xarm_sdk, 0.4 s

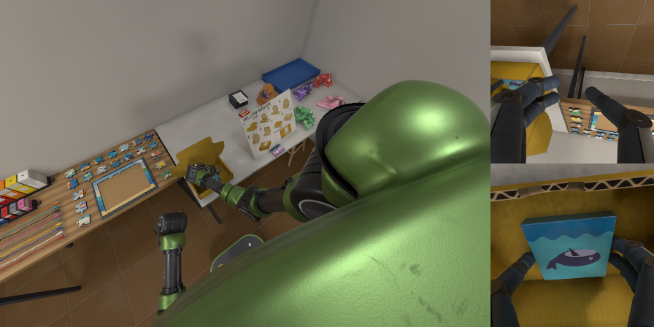R 566 -125 24, 21 0 -98, -1 100 0, 95, tips 0 -57 145, 12 55 147, -12 55 147. L 420 118 142, 38 -20 -90, 16 98 -15, 32, tips 0 25 145, 12 -24 147, -12 -24 146. Base. Camera 87 -39 949, 40 -30 -86, -59 -80 0
right.set_servo_cartesian([565.5, -125.4, 24.5, -180.0, 12.1, -179.2])
right.set_gripper_position(638)
right.move_thumb(0.0, -56.9, 145.3)
right.move_index(11.5, 54.9, 146.7)
right.move_middle(-11.5, 54.9, 146.8)
left.set_servo_cartesian([419.7, 118.4, 142.3, -170.7, 24.0, 174.6])
left.set_gripper_position(213)
left.move_thumb(0.0, 25.0, 145.4)
left.move_index(11.5, -24.0, 146.7)
left.move_middle(-11.5, -23.5, 146.2)
base.move(0.0, 0.0, 0.0)

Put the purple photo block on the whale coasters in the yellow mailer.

right.set_servo_cartesian([565.8, -125.3, 24.7, -180.0, 12.1, -179.2])
right.set_gripper_position(756)
right.move_thumb(0.0, -64.9, 145.3)
right.move_index(11.5, 64.4, 146.7)
right.move_middle(-11.5, 64.4, 146.8)
left.set_servo_cartesian([419.8, 118.4, 142.2, -170.8, 24.0, 174.5])
left.set_gripper_position(215)
left.move_thumb(0.0, 25.1, 145.4)
left.move_index(11.5, -24.1, 146.6)
left.move_middle(-11.5, -23.9, 145.8)
base.move(-0.1, 0.0, 0.0)
